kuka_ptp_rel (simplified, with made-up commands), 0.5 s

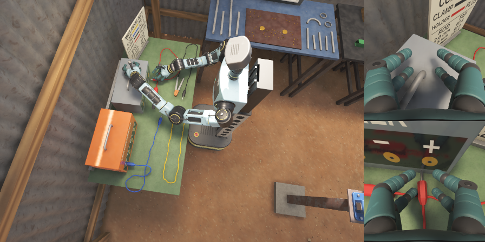R joints 14 18 -30 120 2 -76 117, 542 -109 867, 76 13 -64, 17 -99 0, 26, tips 19 -21 131, 19 21 131, -19 21 131, -19 -21 131. L joints 66 2 -38 56 64 -58 61, 690 -69 1006, 45 -72 -53, -85 -53 0, 40, tips 19 28 131, 19 -28 131, -19 -28 131, -19 28 131. Torso joints 638. Base. Camera 306 642 2204, 0 -31 -95, -99 -14 5

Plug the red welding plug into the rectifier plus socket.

R: PTP_REL {A1 -3.40, A2 1.14, A3 0.02, A4 -1.61, A5 0.47, A6 5.40, A7 -1.08}
L: PTP_REL {A1 0.02, A2 -0.03, A3 0.01, A4 -0.09, A5 0.02, A6 0.02, A7 -0.05}
L: GRIP(39.9)
